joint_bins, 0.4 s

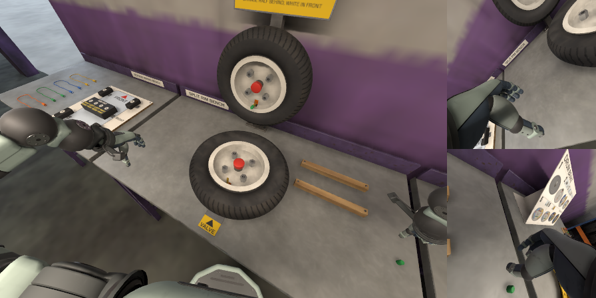R joints 154 60 -3 118 67 24 27, 355 -532 73, -1 -2 -100, 21 -98 2, 18, tips 13 18 104, 13 61 105, 5 37 62, -8 34 56. L joints 169 81 29 125 70 4 -54, 434 358 198, -1 1 -100, -100 6 1, 70, tips 13 2 105, 18 -81 105, 3 -81 105, -10 -81 102. Torso joints 766. Base. Camera 137 7 634, 64 11 -76, 16 -99 -1

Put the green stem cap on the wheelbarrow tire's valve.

117 128 134 117 123 125 122 59 128 128 128 128 128 128 128 128 128 128 128 128 116 113 127 124 113 127 133 221 128 128 128 128 128 128 128 128 128 128 128 128 128 96 154 116
